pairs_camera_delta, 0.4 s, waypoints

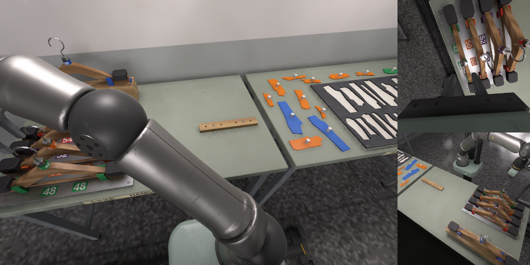R -471 24 445, 0 61 79, 5 -79 61, 37. Base. Camera 626, 0 -62 -79

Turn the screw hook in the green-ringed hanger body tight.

position x=+30 y=-22 z=-46 rotation rx=+0.0 ry=-0.1 rz=-0.1 grip=+24 | base forward=+0 left=+0 turn_left=+0.0
